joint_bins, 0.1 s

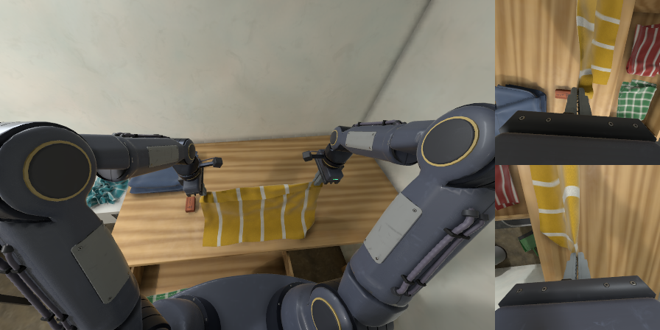R joints -8 21 -24 105 -8 46 -101, 455 -305 1017, 9 7 -99, 100 0 9, 2. L joints -37 30 -29 108 -1 43 -78, 453 111 1017, 8 -11 -99, -100 0 -8, 2. Torso joints 584. Base. Head -6 49. Camera 66 -8 1596, 65 -6 -76, -10 -100 0

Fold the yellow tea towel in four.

124 119 127 132 123 134 132 2 122 119 126 133 124 133 133 1 128 128 128 128 128 128
